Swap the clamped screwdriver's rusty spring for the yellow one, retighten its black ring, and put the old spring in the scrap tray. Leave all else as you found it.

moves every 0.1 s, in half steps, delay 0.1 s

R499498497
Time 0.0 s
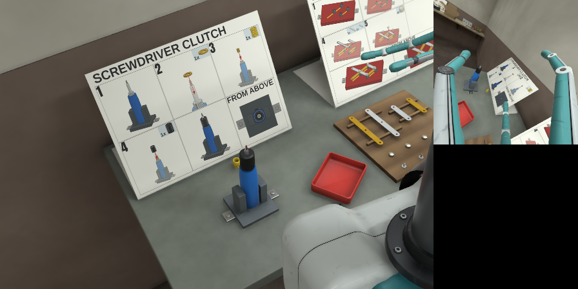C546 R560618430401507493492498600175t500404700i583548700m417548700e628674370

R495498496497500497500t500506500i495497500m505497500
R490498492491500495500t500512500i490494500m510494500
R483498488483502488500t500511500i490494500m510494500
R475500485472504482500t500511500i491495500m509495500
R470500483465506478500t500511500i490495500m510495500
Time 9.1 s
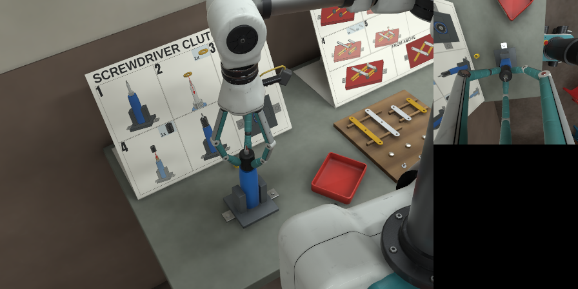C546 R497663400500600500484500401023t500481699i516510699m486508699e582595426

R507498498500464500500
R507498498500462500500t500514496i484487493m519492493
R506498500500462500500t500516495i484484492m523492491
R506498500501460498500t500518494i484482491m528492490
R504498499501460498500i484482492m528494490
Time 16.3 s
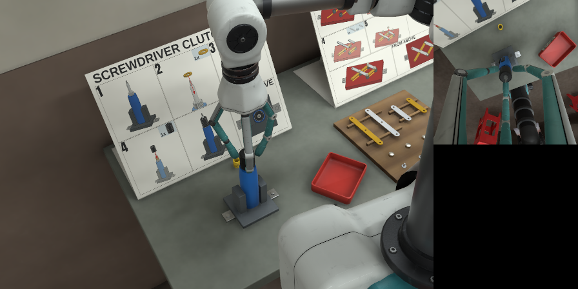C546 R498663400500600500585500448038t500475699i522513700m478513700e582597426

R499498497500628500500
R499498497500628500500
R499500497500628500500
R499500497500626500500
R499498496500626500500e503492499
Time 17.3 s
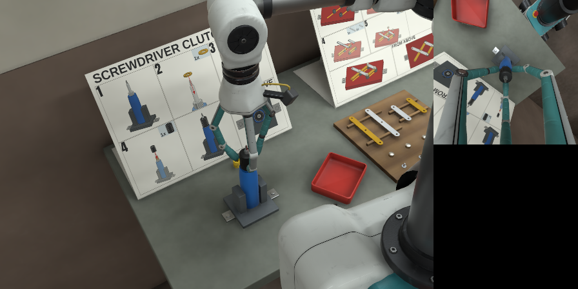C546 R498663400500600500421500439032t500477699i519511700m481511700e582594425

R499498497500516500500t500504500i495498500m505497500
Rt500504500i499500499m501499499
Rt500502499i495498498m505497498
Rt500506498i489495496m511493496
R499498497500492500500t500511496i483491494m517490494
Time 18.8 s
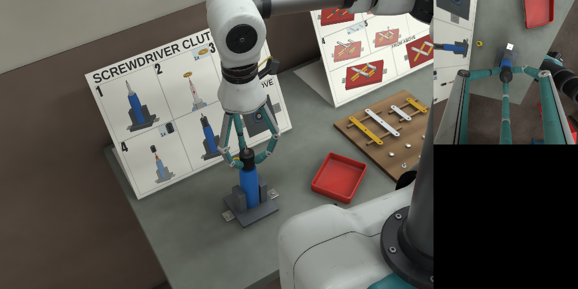C546 R498663400500600500537500407024t500482698i516509699m484509700e582596426

R499498497500370500500
R499498497502370501500
R499496497502368501500
R499496497500368500500
R499496497500368500500
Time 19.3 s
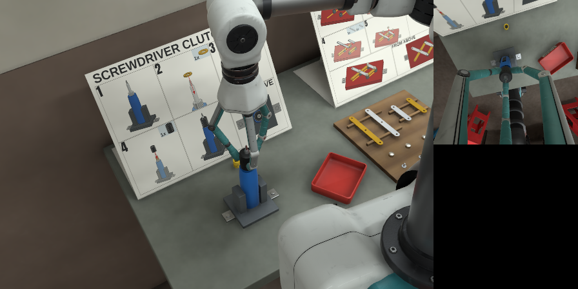C546 R498663400500600500598500483024t500482698i516509699m484509700e582597426

R499498497500370500500
R501498498500370500500e504500499
R499496497500370500500
R499496497500368500500
R499498497500368500500
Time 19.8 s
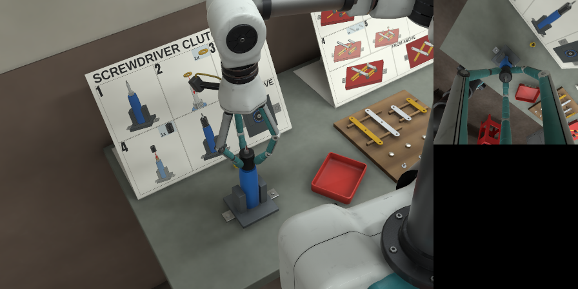C546 R498663400500600500566500575024t500482698i516509699m484509700e582598426

R499498497500368500500
R499496497500370500500
R499496497500370500500t500511497i485490494m519491493
R499496497500370500500
R499498497500368500500
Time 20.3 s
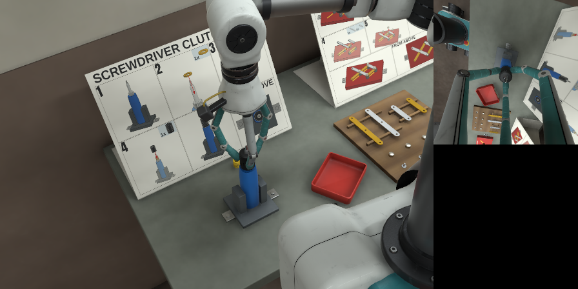C546 R498663400500600500471500596024t500482698i516508699m485509700e582599426

R499498497500368500500e508500501
R499496497500368500500
R499496497500376500500t500508498i488493496m514493495
R499498497500414500500t500503500i496498499m504498499
Rt500499500i500501500m499500500
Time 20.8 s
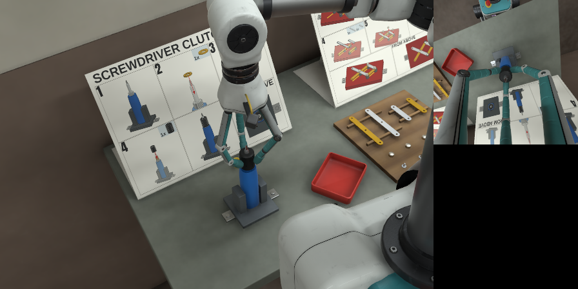C546 R498663400500600500403500526024t500481699i516508699m485509700e582599426

R501498498501488498500i501501500m499501500
Rt500498500i501500500m499501500
R499498497t500498500i502500500m499501500
R499498497500500500500t500496500i503501500m497502500
Rt500498500
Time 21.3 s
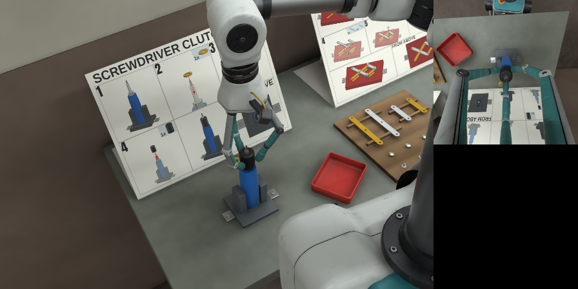C546 R498662401500600500400500508029t500479699i519510700m482510700e582600426

Rt500499500i502502500m496502500
Rt500499500
hold
Ri500501500
Rt500499501
hold
Rm500500499
hold
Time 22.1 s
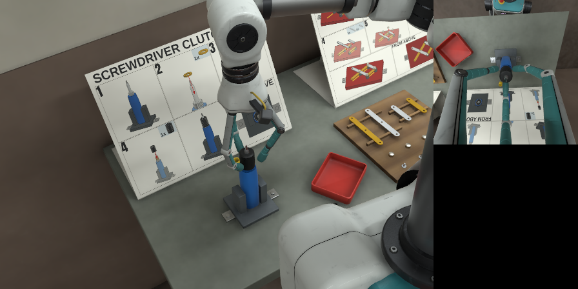C546 R498662401500600500400500508038t500475700i521512700m478513700e582600426

R499498497500508500500
R499498497500546500500
R499498497500588500500
R499498497500616500500
R499498497500628500500
R499498497500630500500e504494499
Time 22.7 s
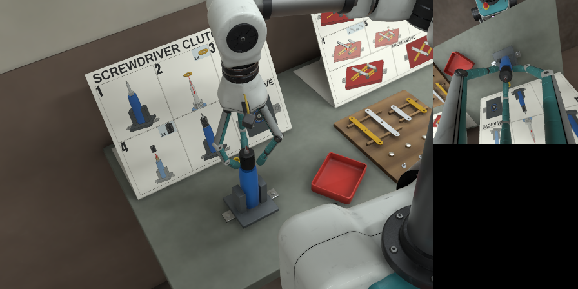C546 R498662401500600500413500549038t500475700i521512700m478513699e582600426

R499498497500630500500
R499498497500630500500
R499498497500632500500
R499498497502632501500
R499498497502632501500
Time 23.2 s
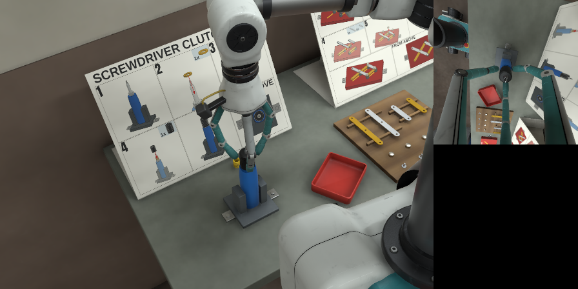C546 R498663401500600500496500600038t500475700i521512700m478513699e582599426

R499498496500630500500e504492499
R499498497500630500500
R499498497500630500500
R499498497500630500500
R499498497500632500500
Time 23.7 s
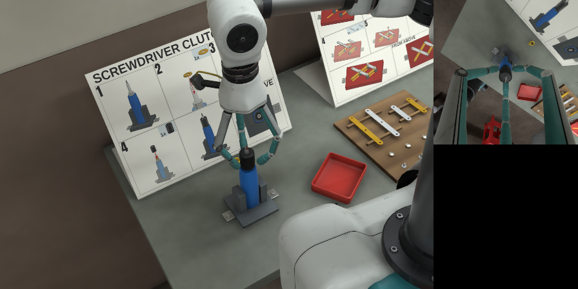C546 R498663400500600500583500555038t500475700i521512700m478513699e582597426

R499498497500632500500
R499498497500632500500
R499498497500630500500e504492499
R499498497501630498500
R499498497501630498500
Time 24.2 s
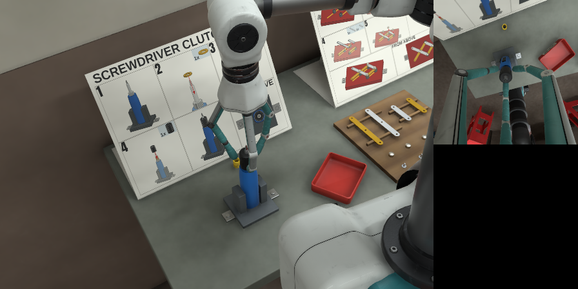C546 R498663400500600500591500458038t500475700i521512700m478513699e582597426

R499498497500630500500
R499498497500632500500
R501498498500632500500
R499498497500630500500
R499498497500630500500e504490499
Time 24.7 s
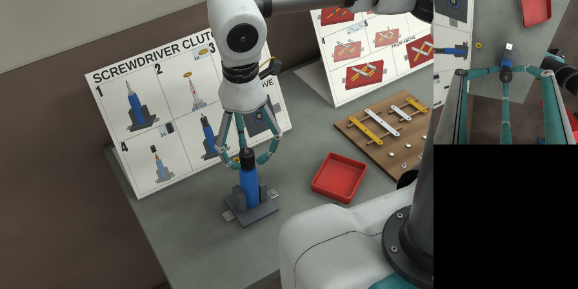C546 R498663401500600500511500401038t500475700i521512700m478513699e582595425

R499498497500630500500t500504500i497498500m502499501
R499498497501632498500t500506500i495497500m504498501
R499498497500624500500t500506500i495497500m504497500
R499498497500586500500t500506500i495497500m505497500
Rt500506500i499500500m505497500
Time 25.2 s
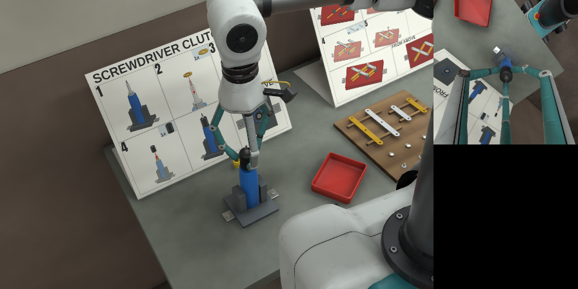C546 R498663401500600500422500438029t500480700i518510700m481511700e582593425

Rt500501499m505497499
R497498497500502500500t500505498i493497498m505497498
Rt500509497i486493495m509494496
Rt500511497i485493495m511493496
R499498497500492500500m511494496
R499498497500456500500
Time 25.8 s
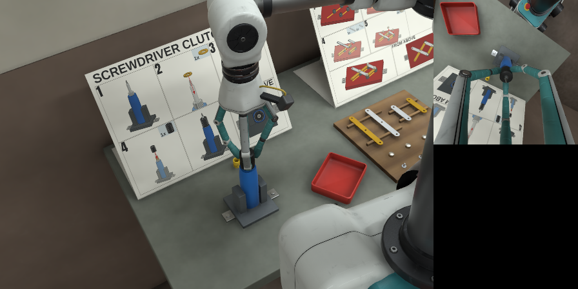C546 R498663401500600500412500453024t500483700i518508700m484509700e582593425

R499496497500412500500
R499496497500382500500
R497498497500372500500
R497498497502370501500e500504500
R499496496502370501500t500511496i486490495m515494495
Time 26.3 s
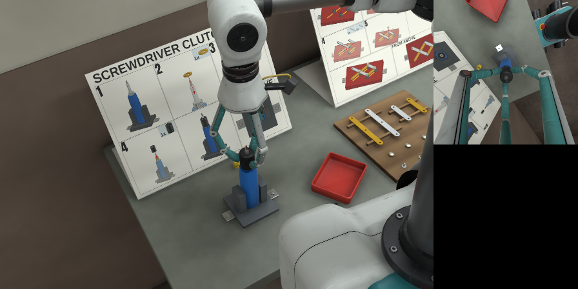C546 R498663401500600500457500410024t500483700i517510700m483508700e582595426

R499496496500370500500t500512496i485489494m516494494
R499496496501370498500t500513496i483488494m518493494
R499498496501368498500t500512496i485490494m516494494
R499496496500368500500t500514496i483490494m518493494
R501496498500368500500e504504499
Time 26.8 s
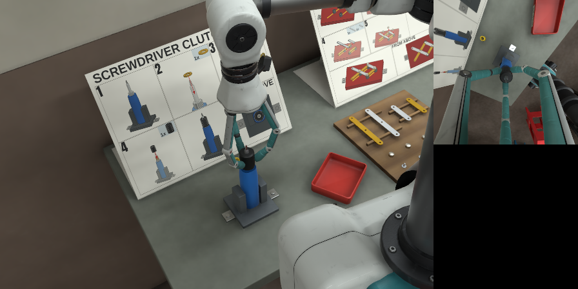C546 R498662401500600500554500416023t500483699i517508700m484509699e582596426

R501496498500370500500
R501496498500370500500i483489494
R501498498500370500500
R501498498500368500500
R503498499500368500500
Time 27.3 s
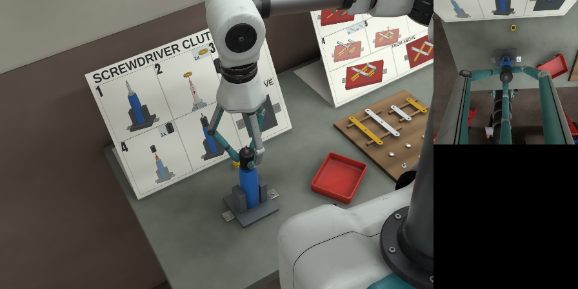C546 R497662400500600500600500503023t500483700i516508700m484509700e582597426

R503496499500370500500e504500499
R500496500500370500500
R500498500502370501500
R500498500502370501500
R500496500500370500500
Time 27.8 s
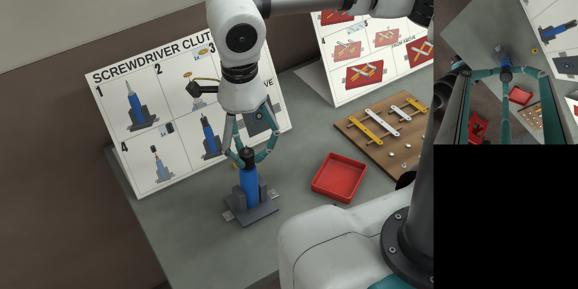C546 R498662400500600500550500587023t500483700i517508700m484509700e582598426

R500496500500370500500
R499498502500368500500
R497498501500368500500
R498498499500370500500e504498499
R498498499500370500500
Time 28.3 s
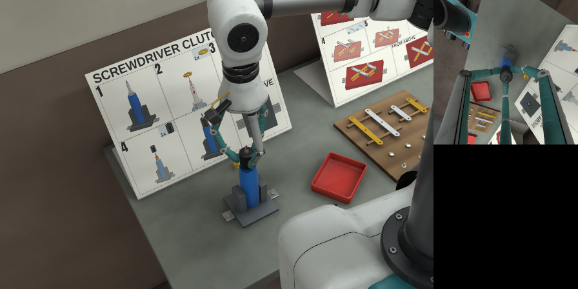C546 R498662400500600500452500588023t500483700i517508700m484509699e582600426

R498496499502370501500
R498498499502376501500t500510497i487492495m513495496
R496498499500414500500t500503499i496497499m505498499
R496498499501458498500t500499500i501500500m499500500
Rt500499500i501501500m499501500
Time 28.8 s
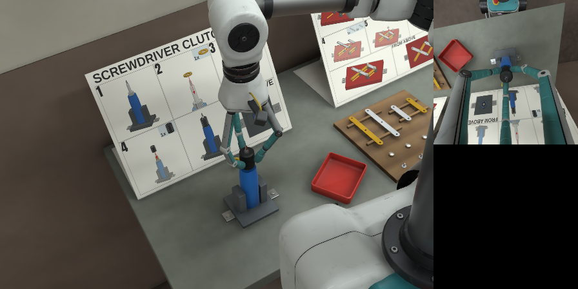C546 R498662400500600500401500514024t500482700i518508700m484509700e582600426

R499498497t500499500i501501500m498502500
Rt500499500i502501500m498502500
Rt500495500i504503500m495503500
Rt500494500
Ri502502499
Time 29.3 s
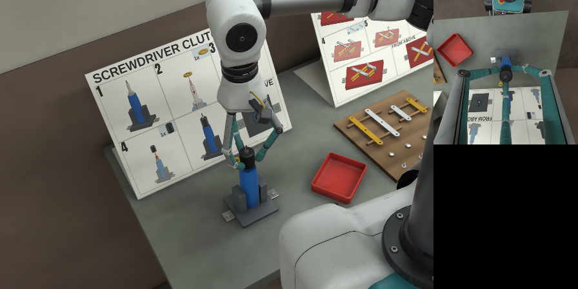C546 R498662401500600500400500508032t500478700i521510700m480511700e581599426

Rt500499499i500501499
hold
hold
hold
R499498497500544500500
R499498497500590500500
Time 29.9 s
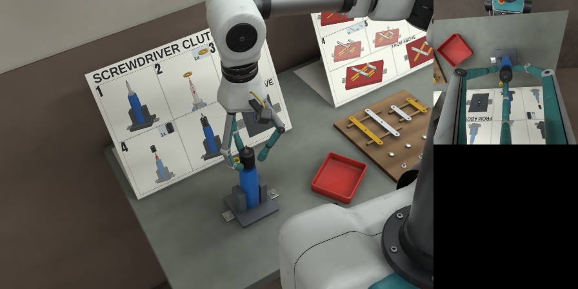C546 R498662401500600500401500510038t500475699i522512699m478513700e581599426

R499498497500620500500
R499498497500628500500
R499498497502630501500e506494500
R499498497502630501500
R499498497502630501500
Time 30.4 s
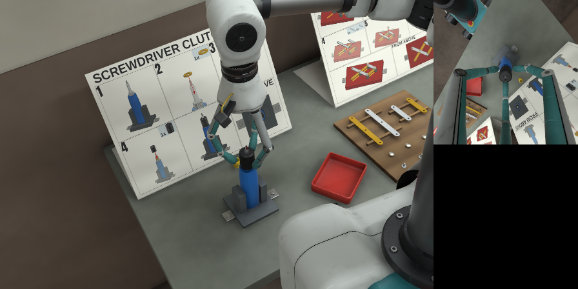C546 R498662401500600500448500586038t500474699i522512699m478513700e582599426

R499498497499630502500
R499498497499632502500
R499498497500632500500
R499498497500630500500e506492500
R499498497500630500500
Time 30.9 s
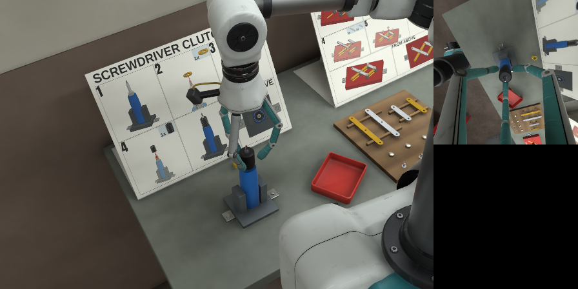C546 R498662401500600500546500589038t500474699i522512699m478513700e582599426

R499496497502630501500
R499498497500632500500
R499498497500630500500
R499498497500630500500
R501498498501630498500
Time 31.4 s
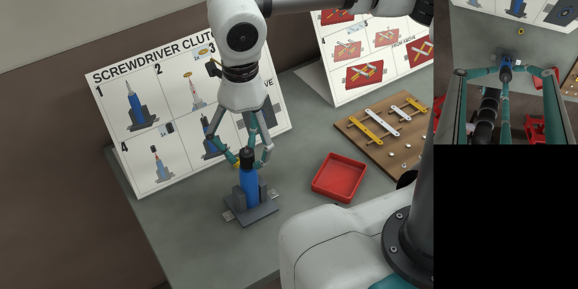C546 R498662401500600500600500508038t500474699i522512699m478513700e582597426

R499498497501632498500e500490500
R499498497500632500500
R499498497502630501500
R499498496500630500500
R499498496500630500500
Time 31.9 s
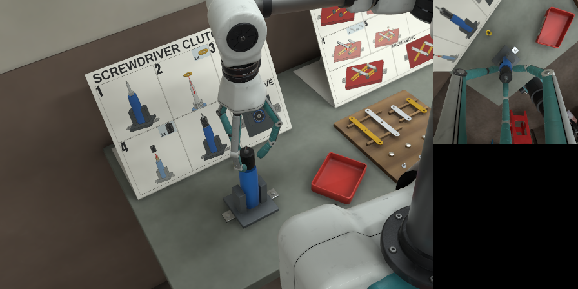C546 R498662401500600500559500419038t500474699i522512699m478513700e582596426

R499498497500630500500
R499498497500630500500
R499498497500630500500e503492499
R499498497500632500500t500502500i498499500m503498499
R499498497500632500500t500504500i496498500m505497499
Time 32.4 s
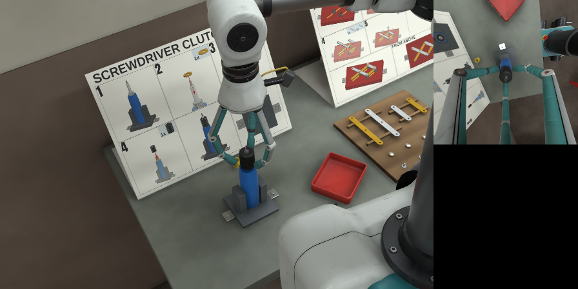C546 R498662400500600500462500407038t500475699i522512699m478513700e582595426

R499498497500624500500i496498500m505498500
R499498497500586500500t500504500i496498500m504498500
Rt500504500i496498500m504498500
Rt500504500i496498500m504497500
Rt500501500i498499499m501499499
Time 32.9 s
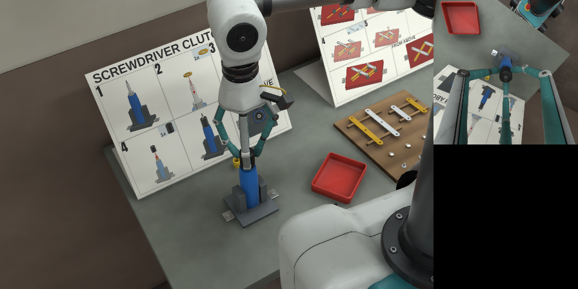C546 R498662400500600500412500452026t500480699i517509700m483510700e582593425

Rt500505498i492496497m507495497
R499498497500492500500t500509497i487493495m513492495
R499498497500456500500t500511496i484492494m516490494
R499498497500412500500e506500500
R499498497500382500500i485491495m515492495
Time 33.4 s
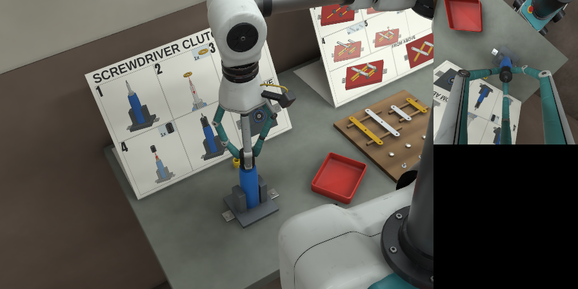C546 R498662400500600500420500440024t500482698i515510699m484509699e582594425

R499496497500372500500i486490495m516493495
R499498497500370500500i487489495
R499498497502370501500
R499498497502370501500
R499496497503368499500
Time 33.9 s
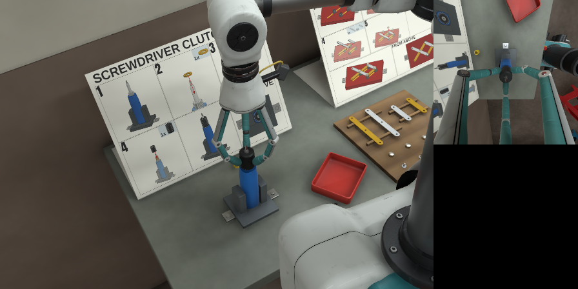C546 R498662400500600500507500400024t500482698i516509699m484509699e582595425

R499498497501368498500
R499498497501368498500
R501498498500370500500
R501496498500370500500e506502500
R500496500500370500500
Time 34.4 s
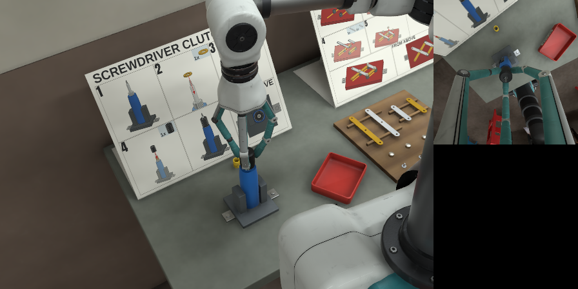C546 R498662400500600500589500454024t500482698i516509699m484509699e582597426

R498498499500368500500
R499498497500368500500m517494494
R499498497500370500500
R499498497500370500500
R498496499500370500500
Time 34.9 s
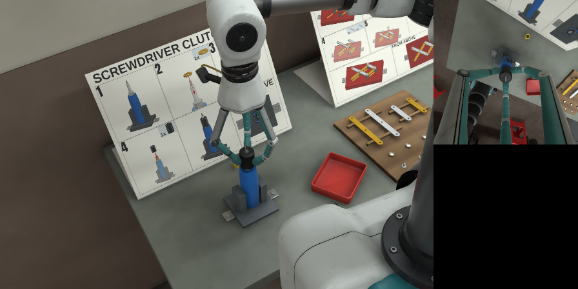C546 R498662400500600500586500551024t500482698i516509699m485509699e582598426

R498496499500368500500e508500501
R499498497500368500500
R499498497500370500500
R499498497500370500500
R499496497500370500500
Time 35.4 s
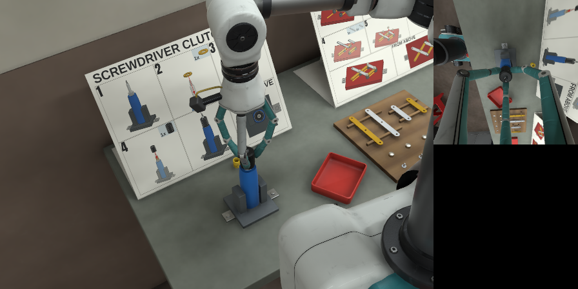C546 R498662400500600500501500600024t500481698i516509699m485509699e582598426

R499496497500368500500
R499498497500368500500
R499498497500368500500
R499498497500370500500
R499496497501378498500t500508498i489492496m511495496
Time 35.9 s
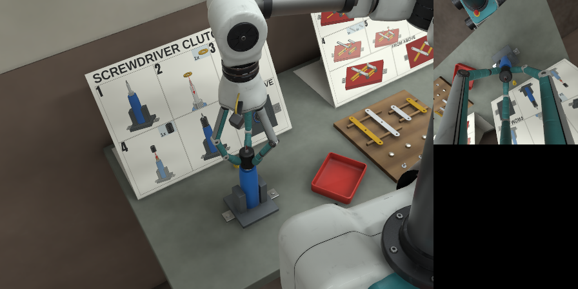C546 R498662400500600500415500553024t500481698i516509699m485509699e582600426

R499496497501414498500t500503499i496497499m504498499
Rt500499500i501500500m499500500
R499498497t500498500i501500500m499501500
R499498497500498500500t500498500i501500500m499501500
Rt500498500i502501500m498501500
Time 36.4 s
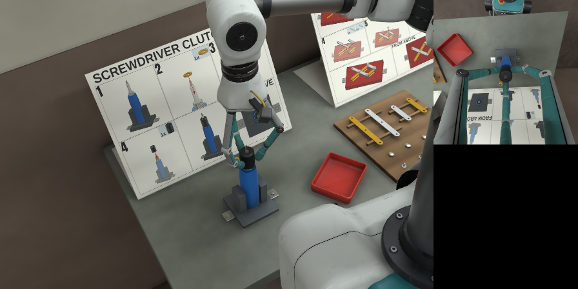C546 R498662400500600500400500508029t500479698i518510700m483510699e581600426

Rt500498500i502501500m498502500
Ri503502500m497502500
Rt500498501m497501500
Rm498501500
Rt500498501
Rt500499500m499500500
Ri500501500
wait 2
R499498497500544500500e506494500
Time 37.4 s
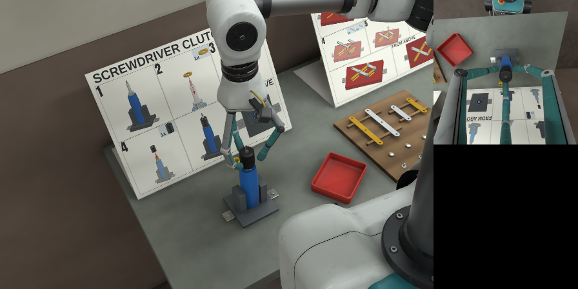C546 R498662400500600500400500508037t500475699i522513700m478512699e581600426

R499498497500588500500
R501498498500618500500
R501498498500626500500
R499498497500628500500
R499498497500628500500
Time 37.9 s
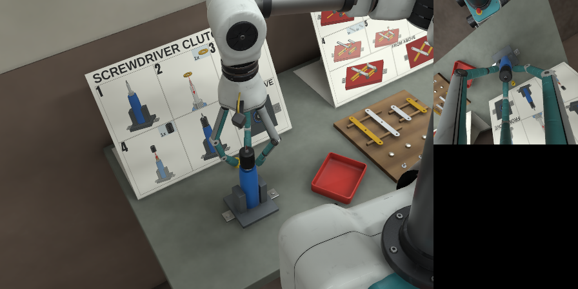C546 R498662401500600500424500565037t500475699i522513700m478512699e582599426

R499500497500628500500
R499500497500628500500e504492499
R499498497500628500500
R499496497502628501500
R499498497502626501500
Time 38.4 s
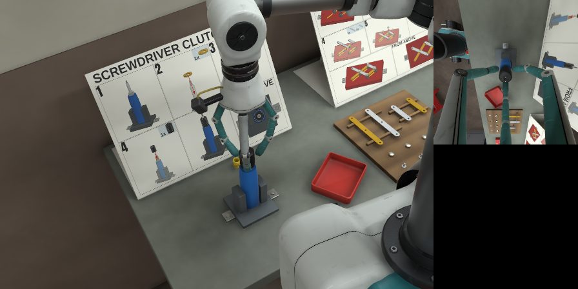C546 R498662401500600500513500599037t500475699i522513700m478512699e582598426

R499498497500626500500
R499498497500628500500
R499498497500628500500
R499498497500628500500
R499498497500628500500e504492499
